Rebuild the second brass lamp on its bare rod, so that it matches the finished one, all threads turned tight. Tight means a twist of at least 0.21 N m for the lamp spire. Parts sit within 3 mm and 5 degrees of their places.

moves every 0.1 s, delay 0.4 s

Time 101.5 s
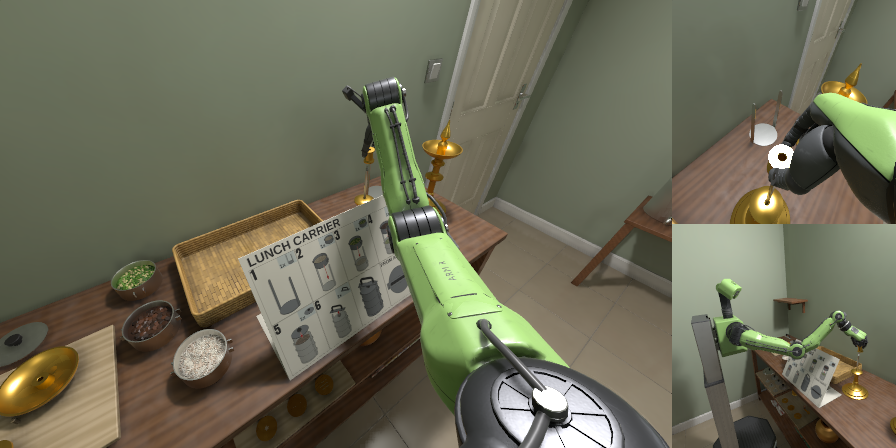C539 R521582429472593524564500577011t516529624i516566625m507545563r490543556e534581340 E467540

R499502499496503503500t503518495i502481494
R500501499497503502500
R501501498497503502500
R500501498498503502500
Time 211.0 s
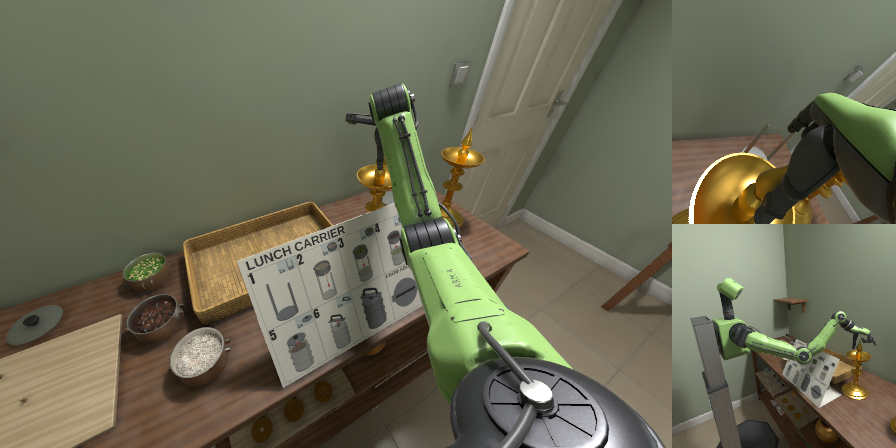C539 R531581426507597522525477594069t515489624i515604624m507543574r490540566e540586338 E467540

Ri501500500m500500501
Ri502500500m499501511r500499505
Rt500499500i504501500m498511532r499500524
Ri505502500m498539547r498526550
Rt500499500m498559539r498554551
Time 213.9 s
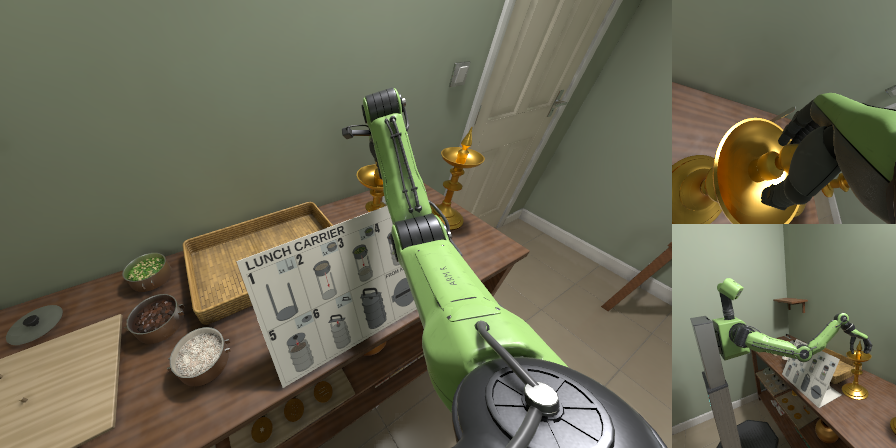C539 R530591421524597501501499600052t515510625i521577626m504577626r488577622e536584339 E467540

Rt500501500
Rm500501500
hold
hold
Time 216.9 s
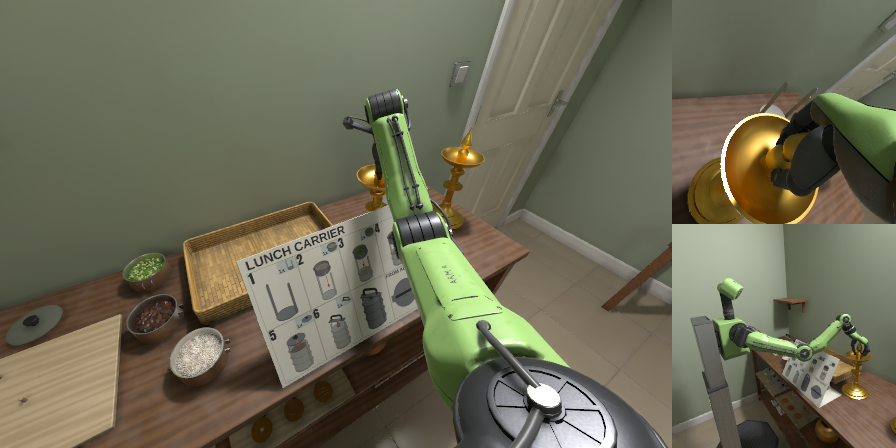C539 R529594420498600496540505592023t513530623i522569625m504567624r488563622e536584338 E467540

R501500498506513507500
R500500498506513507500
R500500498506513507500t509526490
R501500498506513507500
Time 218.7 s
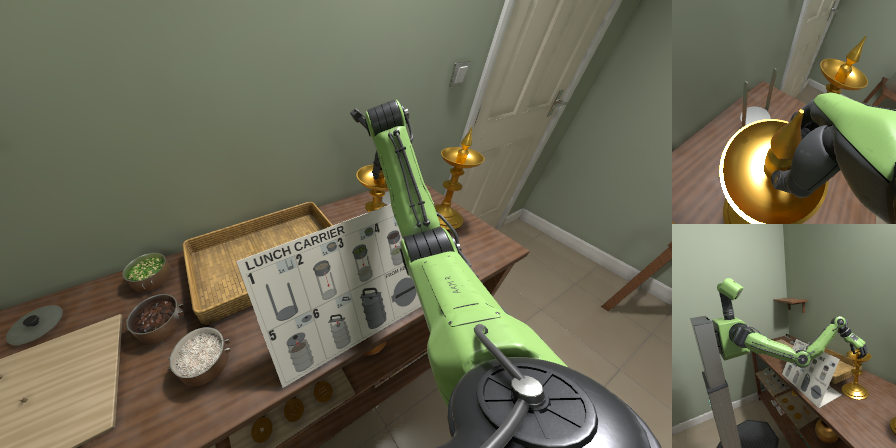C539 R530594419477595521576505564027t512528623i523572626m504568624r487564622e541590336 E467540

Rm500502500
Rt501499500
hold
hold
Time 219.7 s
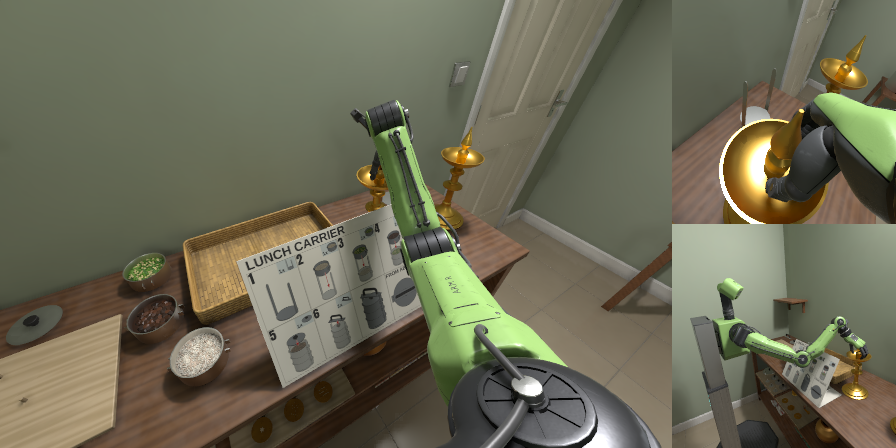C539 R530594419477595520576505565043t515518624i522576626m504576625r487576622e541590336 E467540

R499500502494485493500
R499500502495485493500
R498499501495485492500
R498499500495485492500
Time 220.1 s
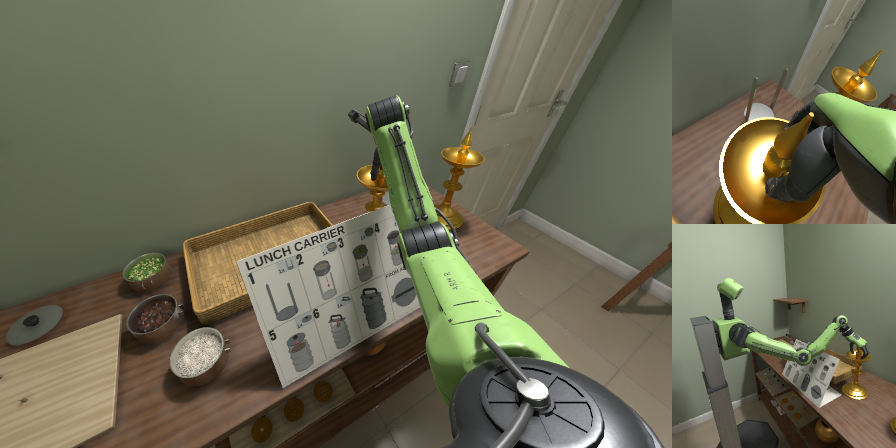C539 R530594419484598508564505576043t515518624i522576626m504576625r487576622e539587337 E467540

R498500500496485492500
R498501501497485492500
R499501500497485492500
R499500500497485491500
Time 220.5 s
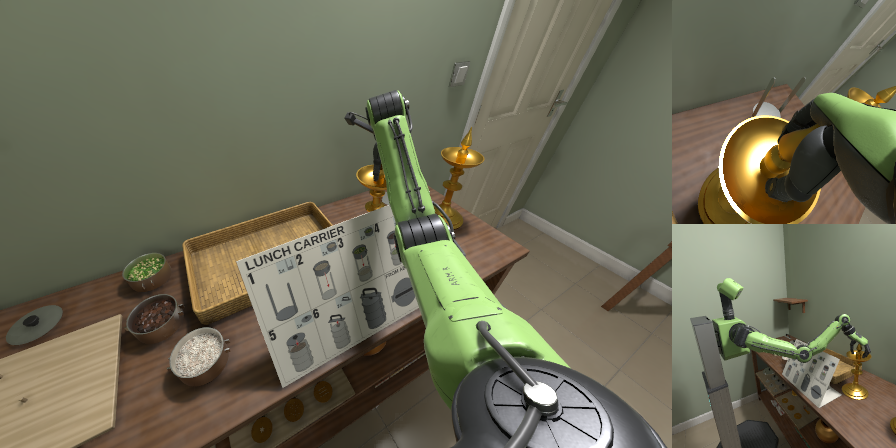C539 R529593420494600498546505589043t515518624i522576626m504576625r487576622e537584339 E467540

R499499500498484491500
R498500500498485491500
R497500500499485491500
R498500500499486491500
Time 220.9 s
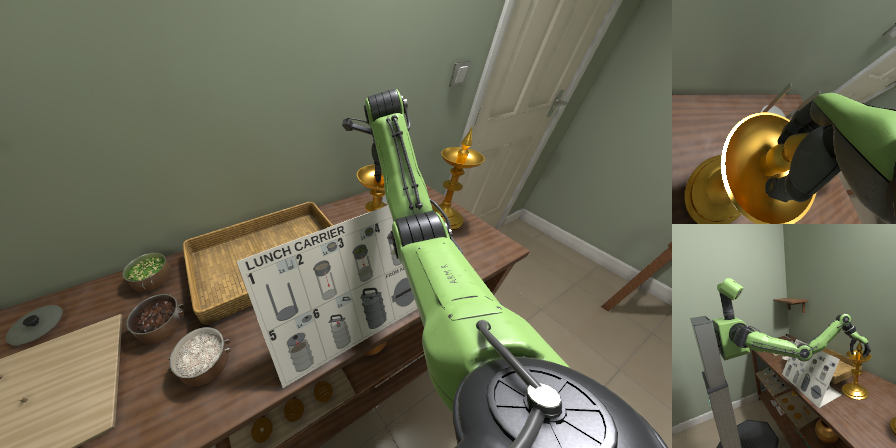C539 R529594420508599493525505597043t515518624i522576626m504576625r487576622e536583339 E467540

R498500499499488492500
R499500499500491494500
R499500499500493495500
hold
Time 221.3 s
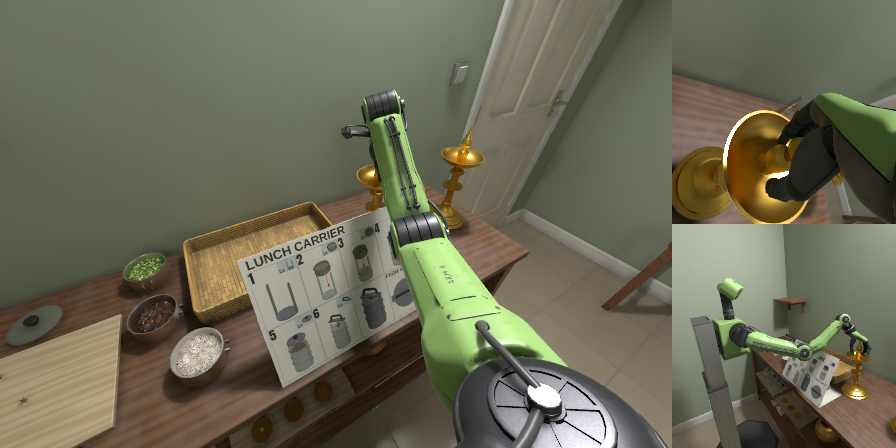C539 R529593420522597494503505600043t515518624i522576626m504576625r487576622e535584339 E467540

hold
hold
Rt500508500i499491500m500492500r500491500
Rt500512500i499487500m500488500r500488500
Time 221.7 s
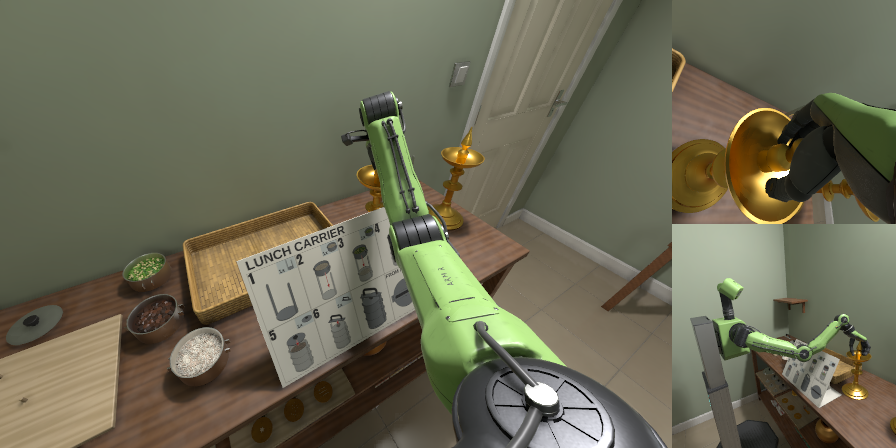C539 R529593420530595497493506600043t515518624i522576626m504576625r487576622e535585338 E467540

Rt500512500i500487499m500488500r500487500
R500500500500500500500t500501500i500495499m500501500r500496500
Rt501507497i500491497m500501498
R500500498t502519493i499486495m500498497
Rt503526490i499480494m500494497
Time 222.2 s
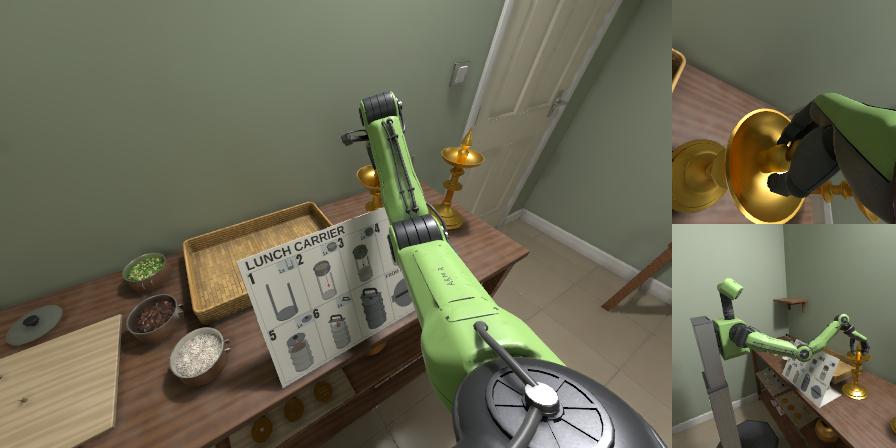C539 R529593420530595497493505600026t515527624i521571627m504567626r487565622e535585338 E467540

Ri499480494
Rt501517494i499482495m500495499r500497500
Rt501518494i499481495m500495499
R500499499500502501500t501515496i499483496
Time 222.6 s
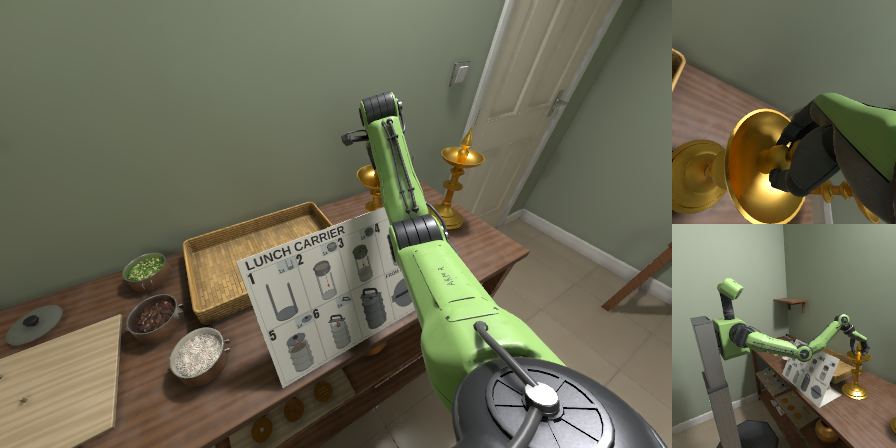C539 R529594420530595497493505600024t516530623i521570626m504567624r487565622e535585338 E467540

R500499499500504503500t501516495
R501499499500507504500t502518495i500482495
R501499499500509506500t502521493i500481495m501495499
R501499499500510506500t503524491i499479493m501494498
R501499499500510506500t504525490
R501499499500510506500t505527490i498477493m500491498r500498500
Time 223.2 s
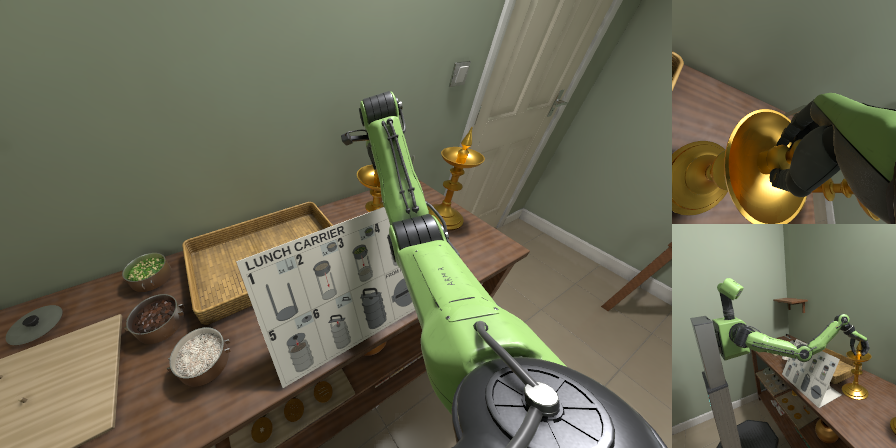C539 R529594420527596496497505600024t514529623i521570626m504567624r487562622e535584338 E467540

R501499499501510506500
R502499498501510505500
R502499498501510505500
R502499498501510505500t509526490i499479493
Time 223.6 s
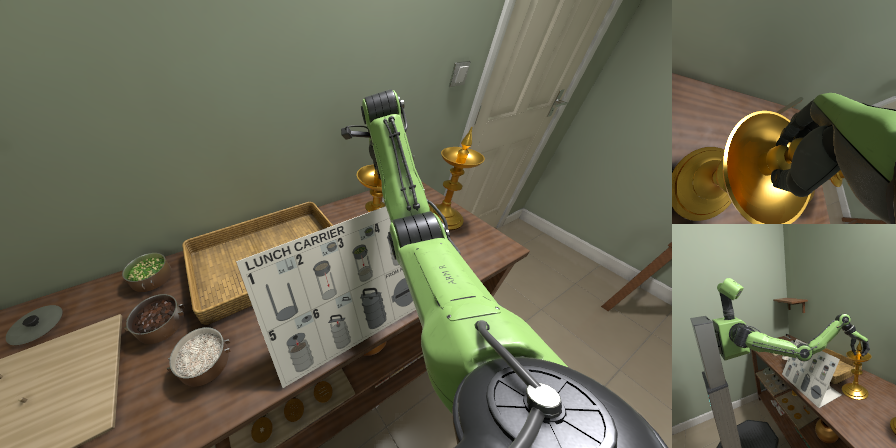C539 R529594420517598493511505599023t512530623i521569626m504567624r487562622e535583339 E467540

R502499498501510506500t510525491i498480494m501492497
R502499498502511506500t511524492
R501499498502511505500t511523492i497481494m500493497
R501500497502510505500
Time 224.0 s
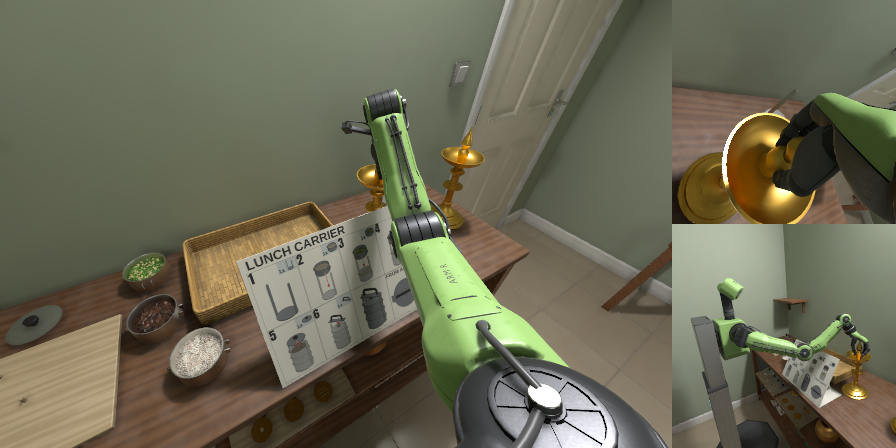C539 R529594420508599493525505597022t510530623i522568626m504566625r487560622e536583339 E467540

R501500497502510505500t512522493m500494498
R501500497502511505500t513522493i498482494
R501500497503511505500
R501500497503510505500
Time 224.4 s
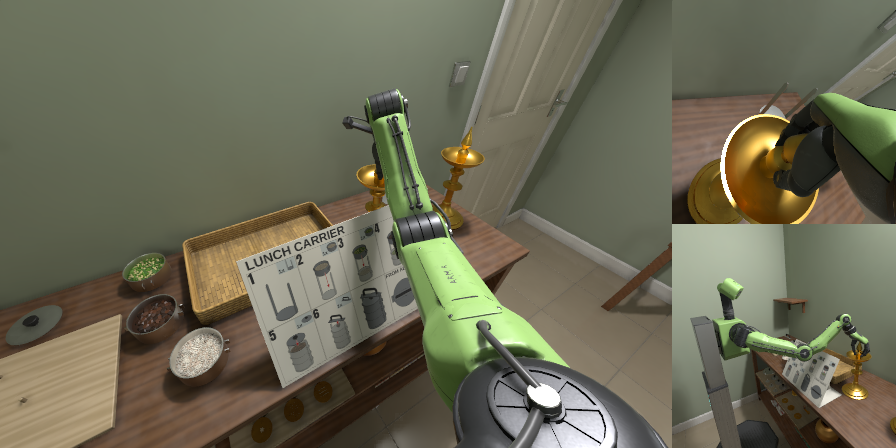C539 R529594420500600495537505593022t510530623i522568626m504566625r487560622e536583339 E467540

R501500497503510505500
R501500497504511505500t515521493
R501500497504511505500
R501500497504510505500
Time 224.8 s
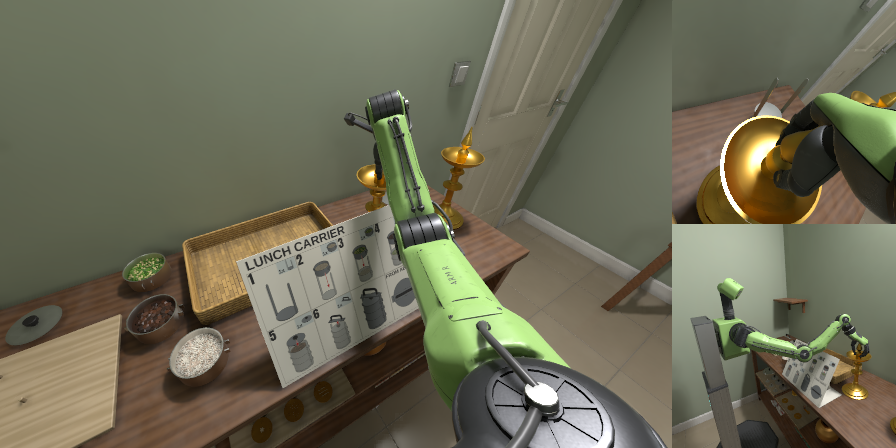C539 R529593420491600500551505586022t510530623i522568626m504565624r487560622e537585338 E467540

R500500497504510505500
R500501497505510505500t516522492i498481494
R501501497505510505500
R501500497504510505500
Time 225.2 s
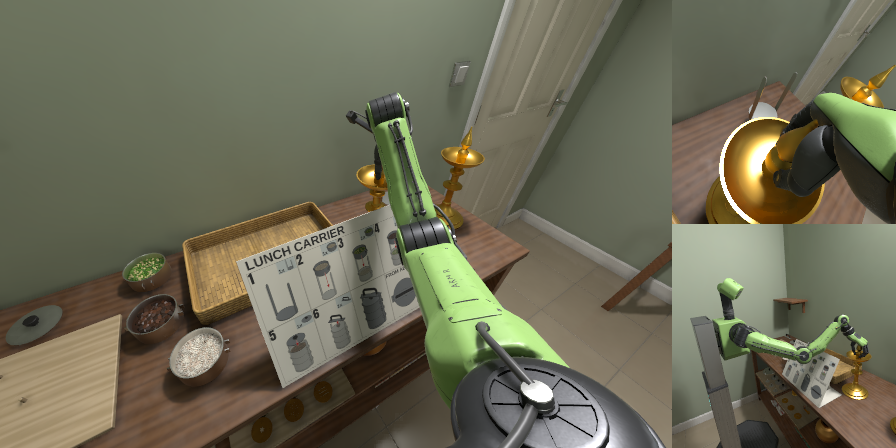C539 R529594420484598507563505578022t511530623i522568626m504565624r487560622e539587337 E467540

R500501498504508504500
R500500499503505503500
hold
hold
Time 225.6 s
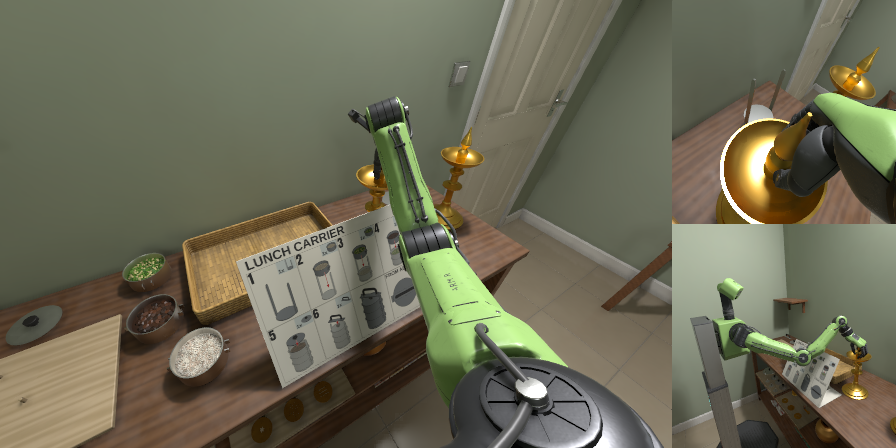C539 R529594420479596516572504569022t513530624i522569626m504564624r487560622e540589336 E467540

Rt510516495i498485496m500497499
Rt503506499i499495499m500499500
Rt500499500i500501500m500501500r500501500
Rt500498500i500502500m500502500r500503500
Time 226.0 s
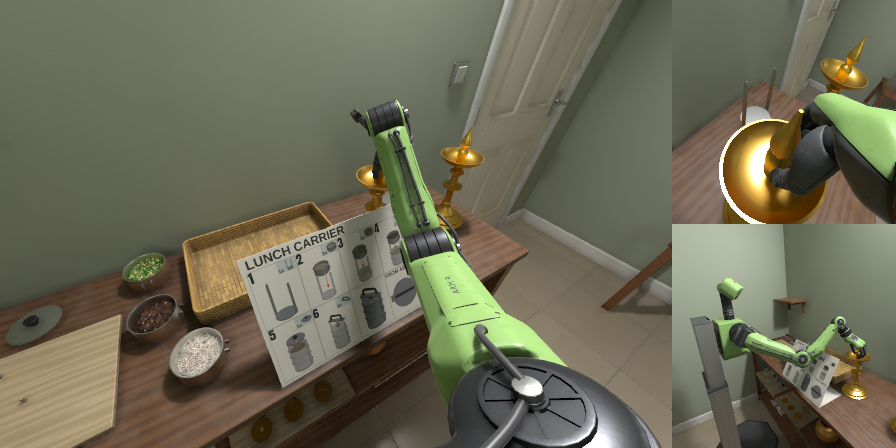C539 R529594419477595520576505565022t514529624i522569626m504564624r487560622e541590336 E467540

Rt501497500i500503500m500503500r500504500
Rt501496500i500504500m500504500r500505500
Rt501490500i500507499m500511501r500509500
Rt501492500i500504499r500510500
Rm500505501r500510500
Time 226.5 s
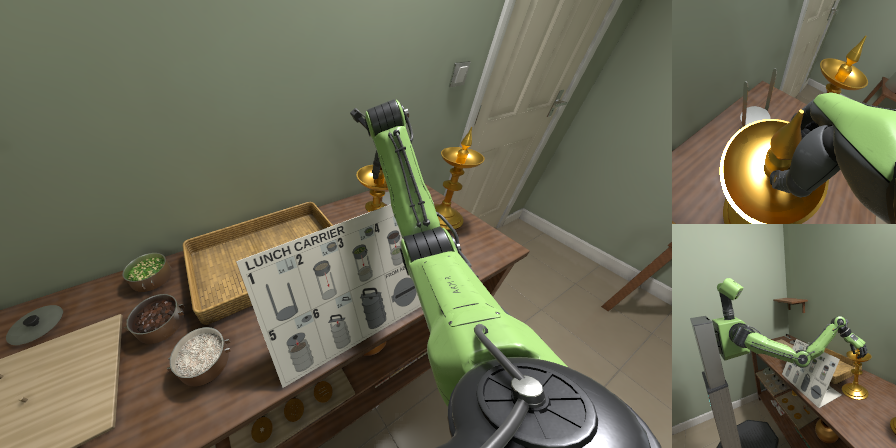C539 R530594419477595520576505564027t514527624i522572626m504566624r487563622e541590336 E467540

Ri499499500
R500500500501500500500
hold
R500500500500500500500
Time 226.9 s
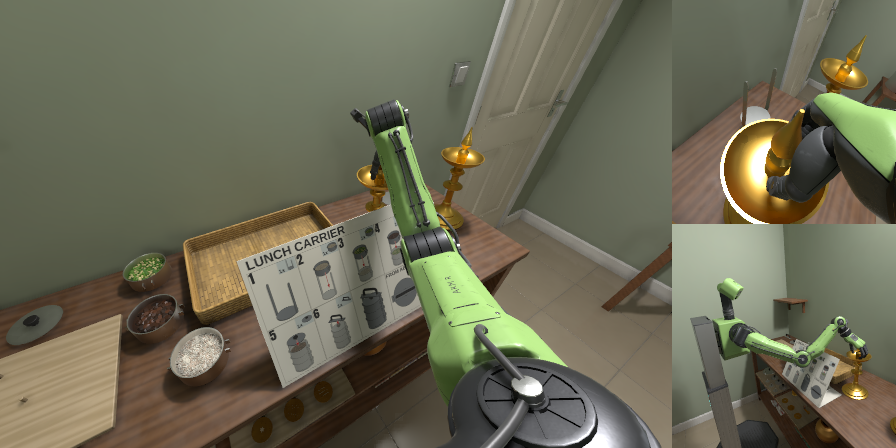C539 R530594419477595520577505564043t515518624i522577626m504576625r487573622e541590336 E467540

hold
hold
R499500500498497499500
R499499500497494497500
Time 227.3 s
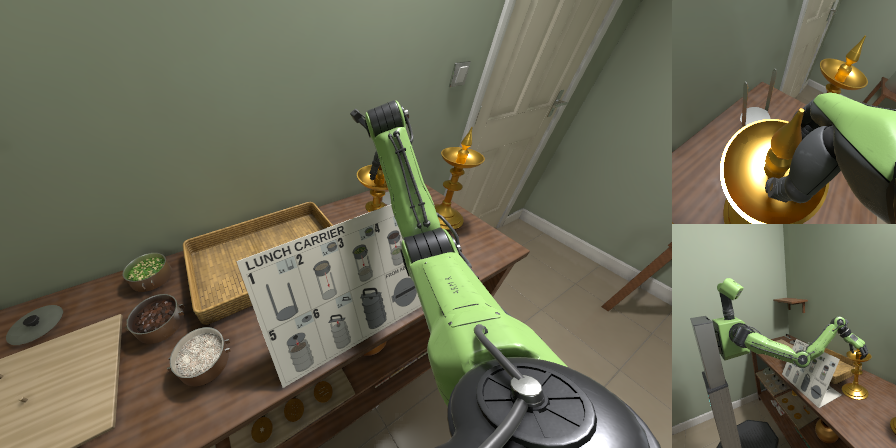C539 R530594419477595521577504564043t515518624i521576626m504575625r487576622e541590336 E467540

R499499501495491495500
R499499501494488494500
R499499502494487493500
R499500501494486493500
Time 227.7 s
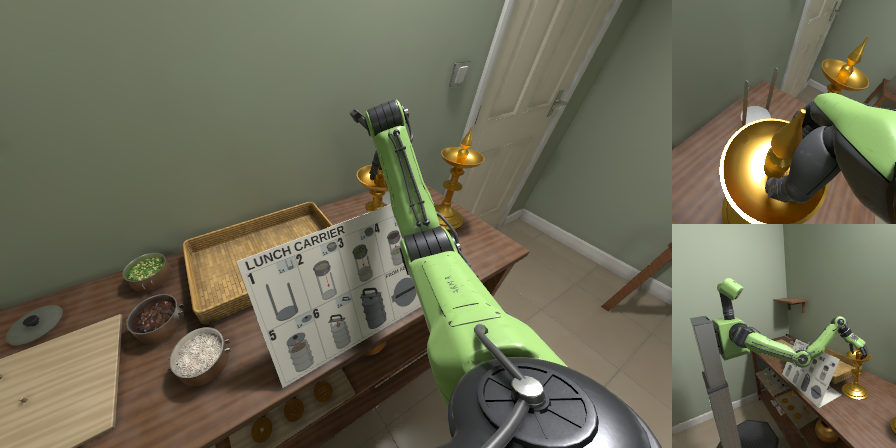C539 R529594419478596518574504567043t515518624i521576626m504575625r487576622e540589336 E467540

R499499501494485492500
R498499501495484492500
R498499501495485492500
R498501501496485492500
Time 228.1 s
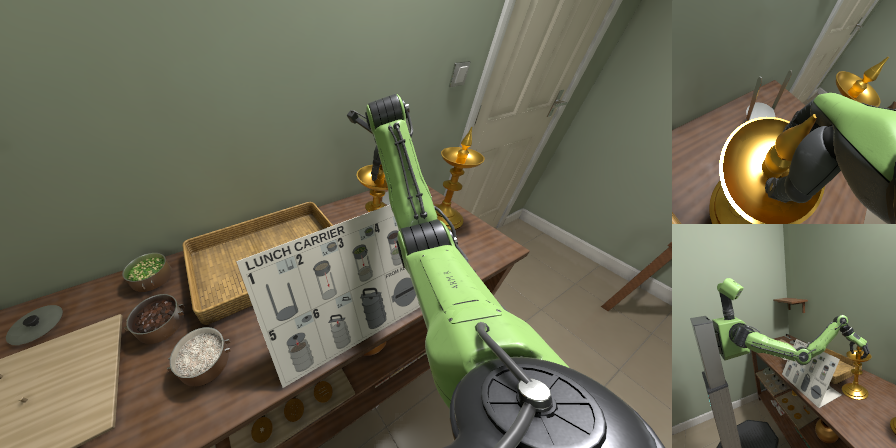C539 R530594420486599505560504580043t515518624i521576626m504575625r487576622e538586338 E467540

R498501501497485492500
R499501500497485492500
R499500500497485492500
R499499500498485491500
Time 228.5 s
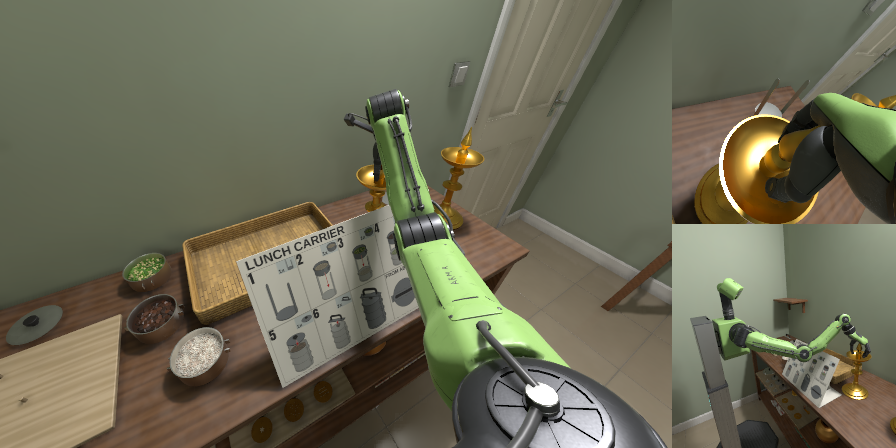C539 R529593420497600496541505591043t515518624i521576626m504575625r487576622e536583339 E467540

R498499500498485491500
R497500500499485491500
R498500499499486491500
R498501499499487492500
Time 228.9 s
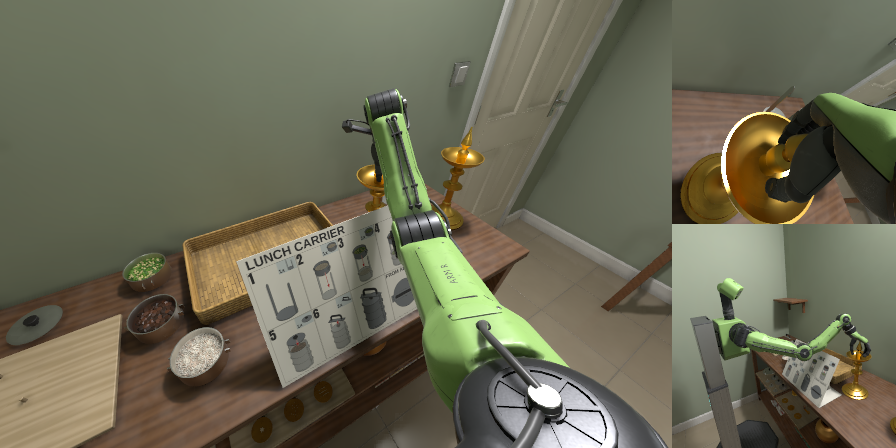C539 R529593420511599493520505598043t515518624i521576626m504575625r487576622e535583339 E467540

R499500500500490494500
R499500500500493496500
R500500500500497498500
hold
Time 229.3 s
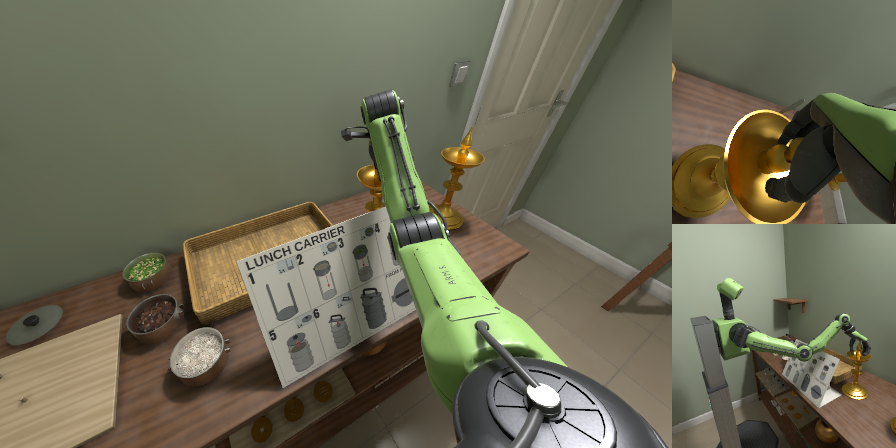C539 R529593420525597495499505600043t515518624i521576626m504575625r487576622e535584339 E467540

hold
hold
Rt500508500i500491499m500492500r500491500
Rt500511500i500487499m500488500r500487500
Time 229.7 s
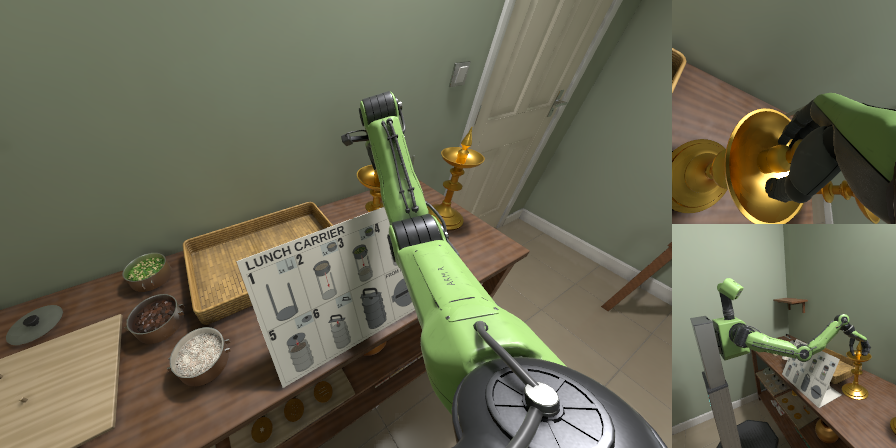C539 R529594420529595497493506600043t515518624i521576626m504575625r487576622e535585339 E467540

Rt500511501i500487500m500488500r500487500
Rt500509501i500501500m500495500r500494499
Rt500502499i500496498m501499499r500498499
Rt501514495i500489497m501497498
Rt502522491i499481495m501492496
R499500499t502525490i499480494m500490496
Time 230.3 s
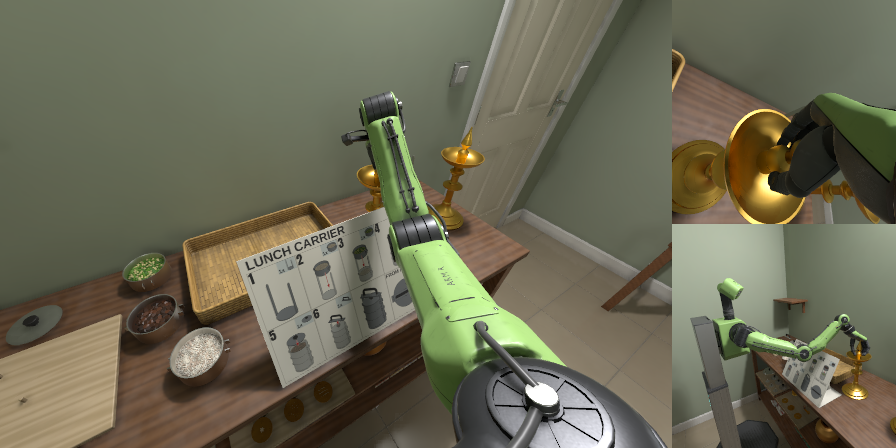C539 R529594420529596497493505600026t515527624i521570626m503566626r487565622e535584338 E467540

Rt502527490i499479494m500489497r500498500
Rt502526490
R499499499500501501500
R500499499500504503500m501490496
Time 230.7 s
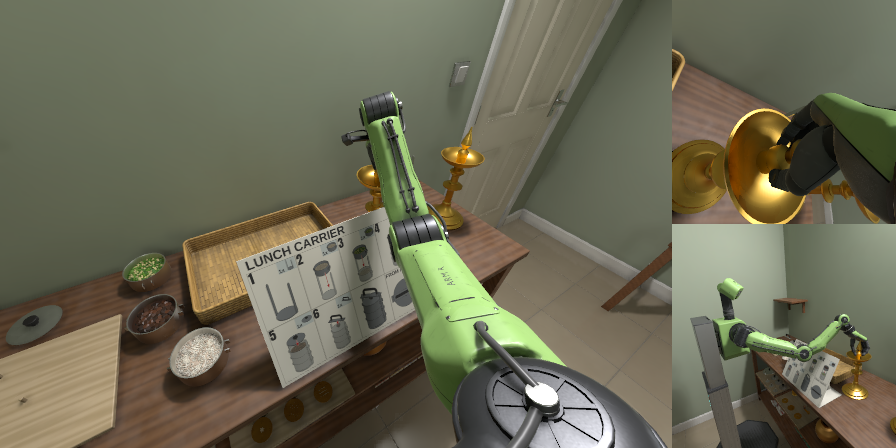C539 R529594420529596497494505600023t516530623i521570625m504566625r487563621e535585338 E467540

R500499499500507504500
R501499499500509506500t503525491i500480494
R501499499500510506500t503524491i500481494m501491496
R501499498500510506500
R501499498500510506500t505523492i498483495m500491497
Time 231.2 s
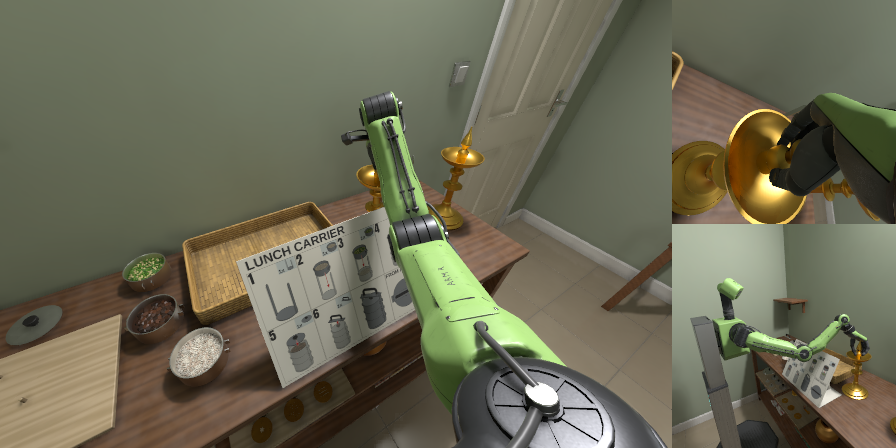C539 R529594420527596496497505600023t515529624i521570626m504565625r487561621e535584338 E467540

R501499498500510506500
R501499498501510506500
R501499498501510506500t507523492
R501499498501510506500t508523492
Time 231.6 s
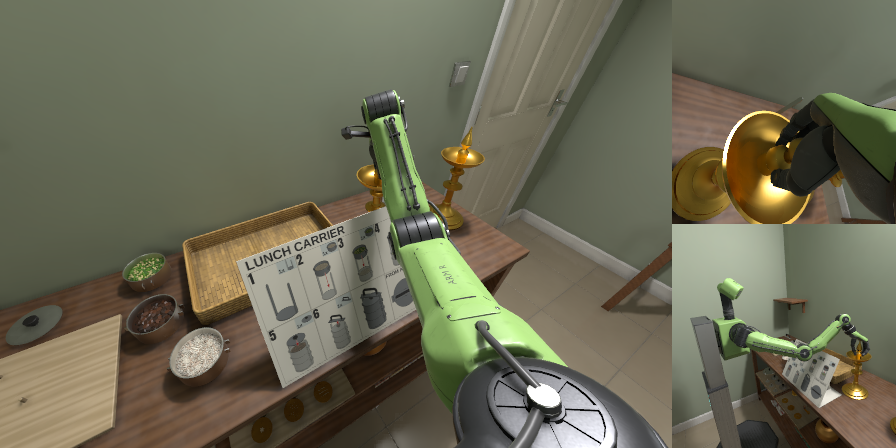C539 R529594420517598494511505599023t513529624i523569626m504566625r487561621e535583339 E467540

R501499498502511506500
R501499498502511506500t510522492
R501499498502510505500
R501499498502510505500t513522492
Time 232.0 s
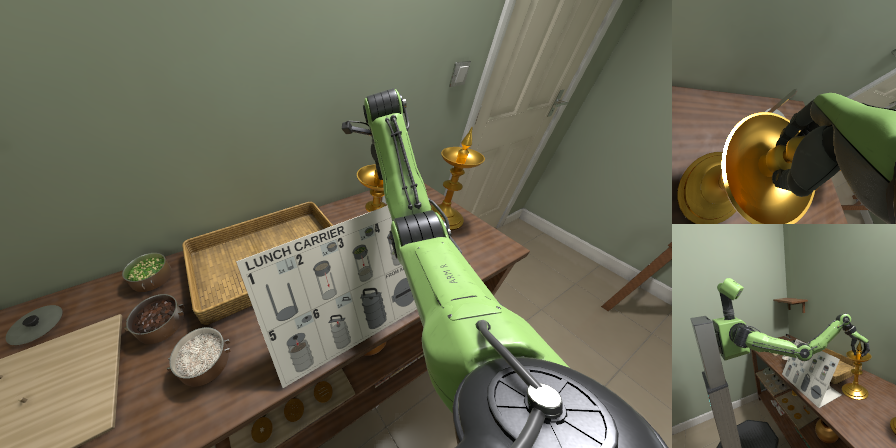C539 R529594420508599493524505597022t511530623i522569625m503565625r487561621e535583339 E467540

R501499497502511505500
R501499497502511505500
R501500497503511505500t515521492
R501500497503511505500
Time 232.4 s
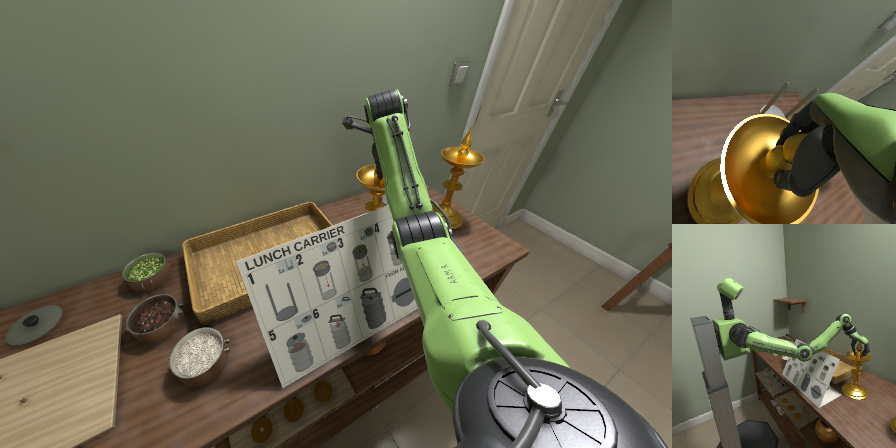C539 R529594420500600495536505593021t510530623i522568625m504565625r487561621e536583339 E467540

R501500497503511505500t517521492m500492497
R498500498504511505500t516521493m500495498
R498500499504510505500t515520493m500499500
R498500499504510505500
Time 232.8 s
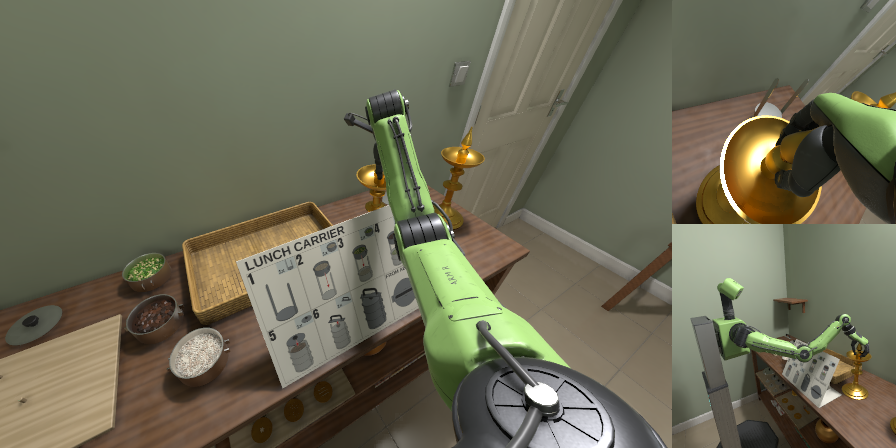C539 R530594420491600500551505586021t509530623i522568626m504564625r487561621e538585338 E467540

R498500499505510505500t515519493
R498500499505510505500
R498500499505510505500t516518494
R498500500505509505500
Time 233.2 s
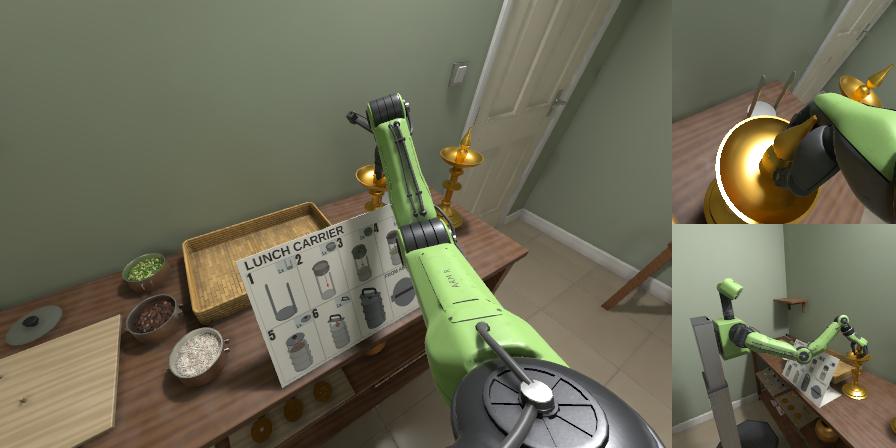C539 R530594420485599506561505579018t511531623i522568626m503560624r487561621e538586338 E467540

R497500500505507504500
R496500501503505503500t516516495
hold
Ri499484495
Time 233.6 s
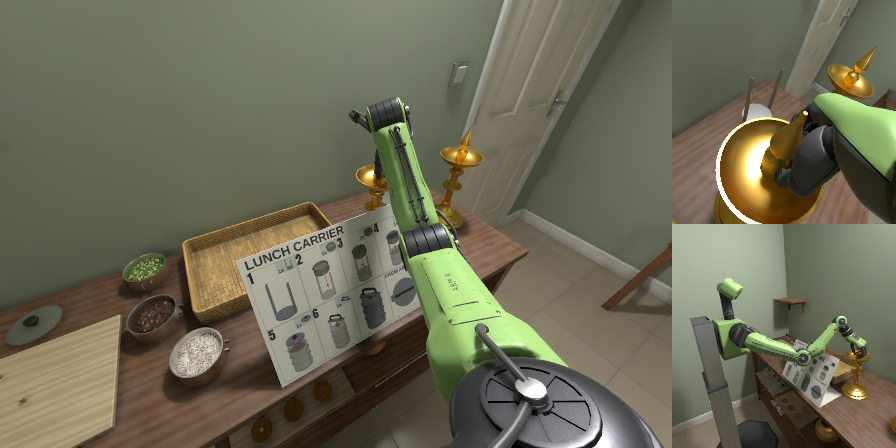C539 R530594419479597516573504568018t510532622i521568626m504561624r487561621e540589336 E467540

Rt515515495
hold
R496500502501500500500t508507498i499492498m500500499
Rt501500500i501500500m500499500
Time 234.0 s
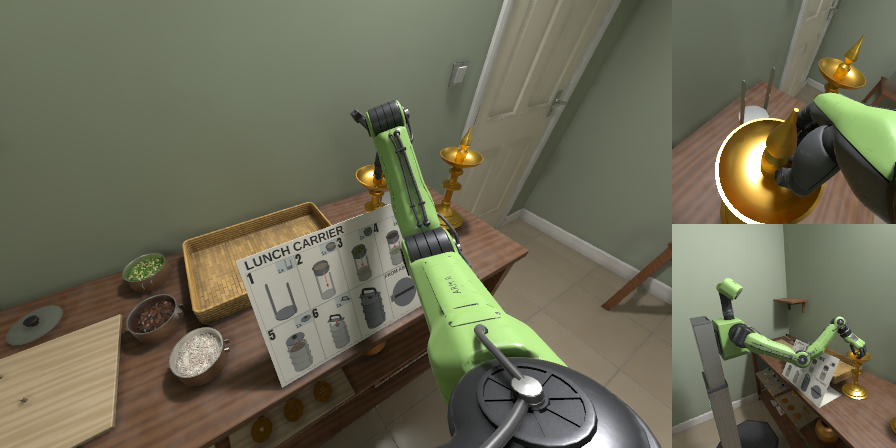C539 R530594419477595520577505564016t510533622i521568625m504560624r487561621e540590336 E467540

Rt500498500i500502500m500502500r500502500
Rt501497500i500502500m500503500r500503500
Rt502496500i500503500m500504500r500505500
Rt503491501i500507500m500510501r500510500
Rt505488502i501509500m501512501r500511500
R500500500500500500500t504491502i500505500m501513501r500510500
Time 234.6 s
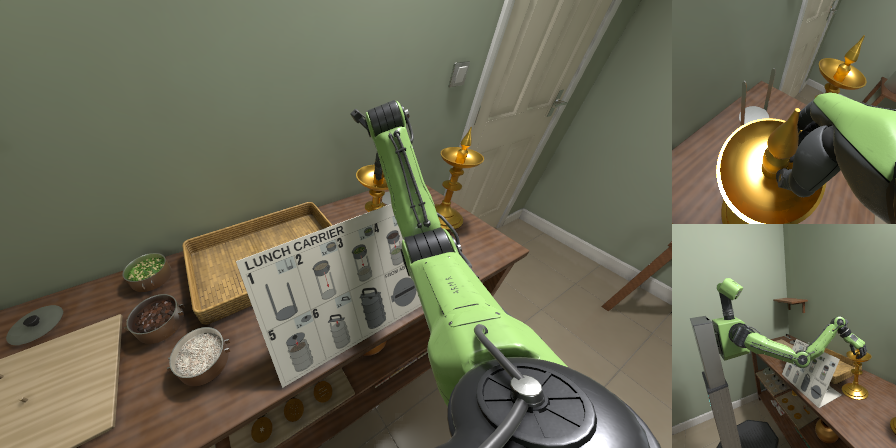C539 R530594419477595521577504564020t508531622i521571626m503562624r487562621e541590336 E467540

Rt503495501i500499499m501506500
Rm500501500
Rt501499500i500497500m500498500
hold
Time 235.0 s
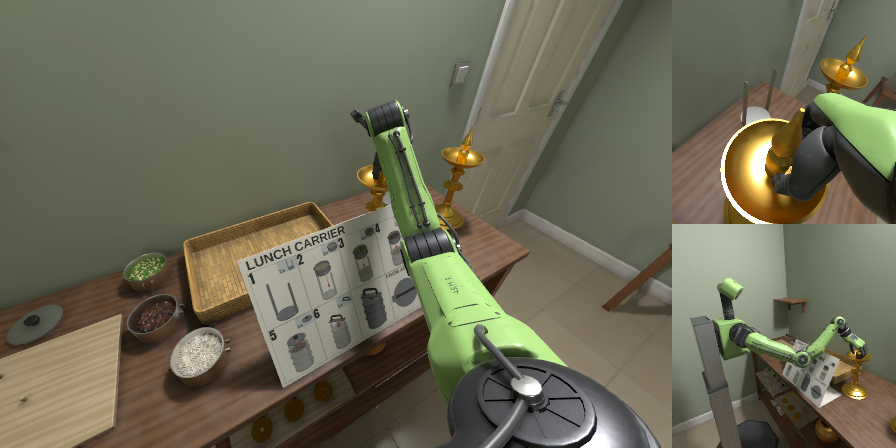C539 R530594419477595521577504564040t512521624i521579626m504573625r487573621e541590336 E467540

hold
R499499501499497499500
R498499502497494497500
R498499502495491495500
R499499501494488494500
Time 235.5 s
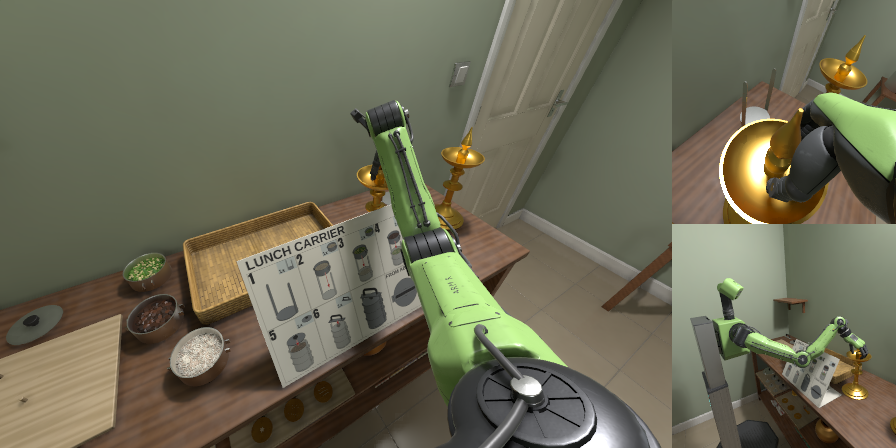C539 R530594419477595521577504564043t514518624i521576625m504576625r487576621e541590336 E467540

R499499501493486493500
R499500501493485493500
R498500501495485493500
R498499501495485492500
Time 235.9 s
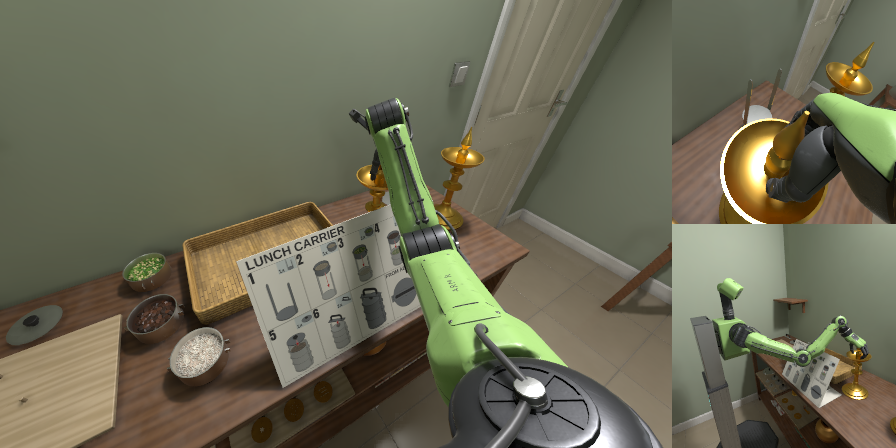C539 R529593420480597513570504571043t514518624i521576626m504576625r487576621e539588337 E467540

R498500501495485492500
R498501501496485492500
R498501500497485492500
R499500500497485491500
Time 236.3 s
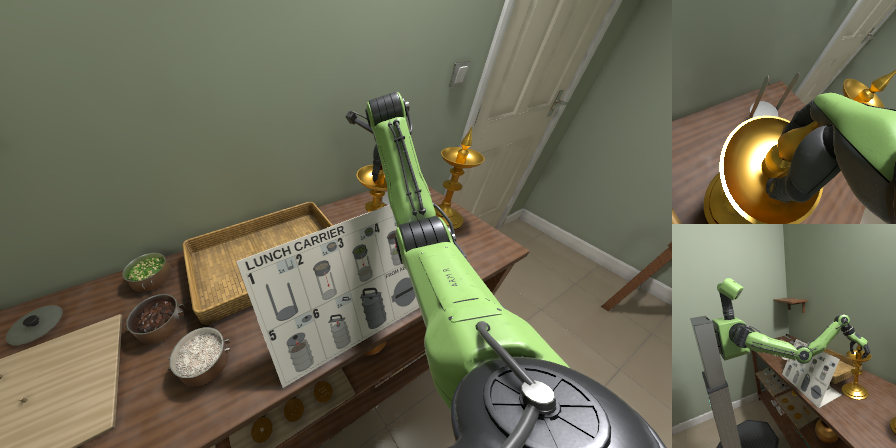C539 R529593420490599501553504585043t514518624i521576626m504576625r487576621e537584338 E467540

R499499500497485491500
R499499500498485491500
R498500500498485491500
R497501500499485491500
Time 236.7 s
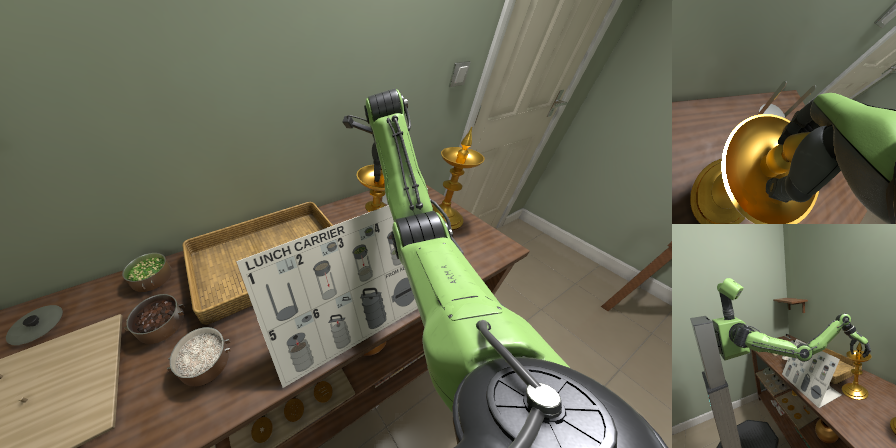C539 R529594420502600494533505594043t514518624i521576626m504576625r487576621e536583339 E467540

R498500500499486491500
R499500499500487492500
R499500499500491494500
R499501499500494496500
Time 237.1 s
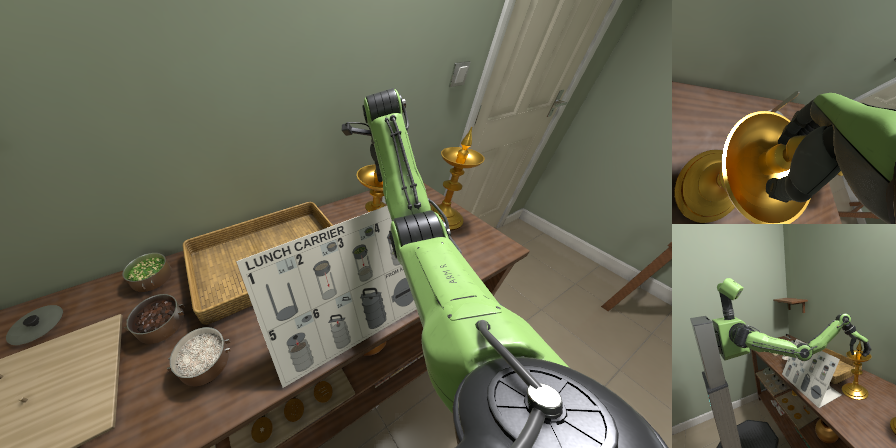C539 R529593420517598493511505599043t514518624i521576626m504576625r487576621e535583339 E467540

R499500500500497498500
hold
hold
R500499500500500500500
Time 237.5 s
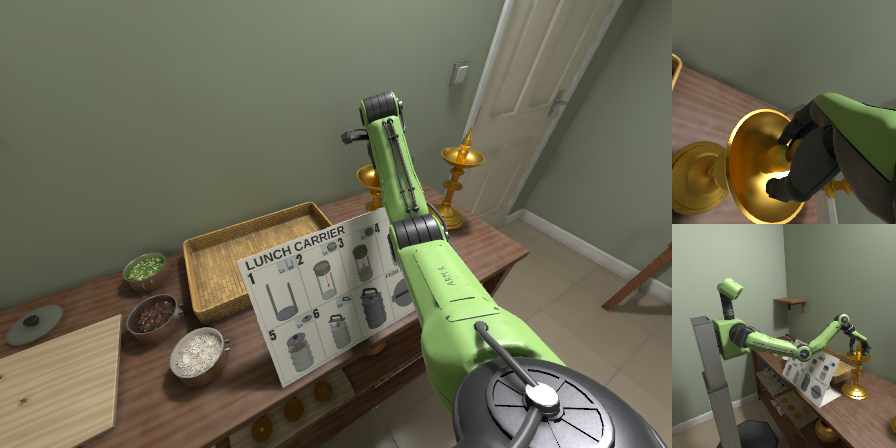C539 R529594420528596496495505600043t514518624i521576626m504576625r487576621e535585338 E467540

Rt501504500i500495500m500496500r500496500
Rt501511500i500487500m500488500r500489500
Rt501511500m500488500r500489500
Rt500511500i500500499m500490500r500490500
Rt500499500i500494499m500499500r500494500
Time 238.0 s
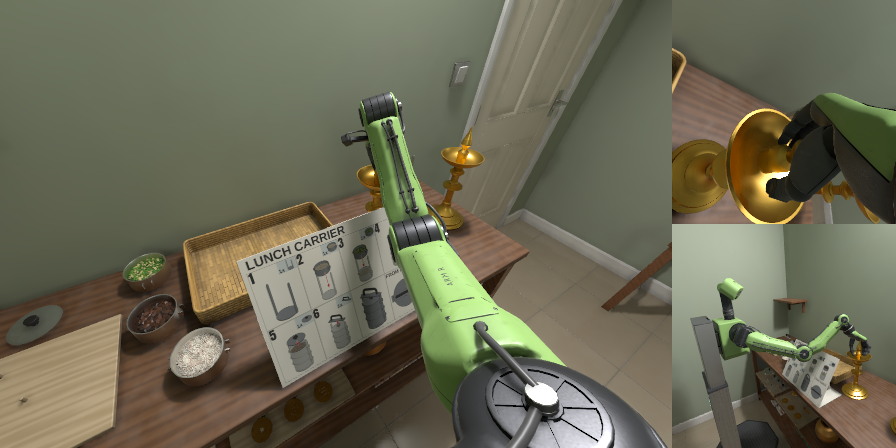C539 R529594420530595497493505600043t514518624i521576626m504576625r487576621e535585338 E467540

Rt501510497i500488497m500497498
Rt502521492i499480495m500493496
Rt503527490i499478493m500491496
hold
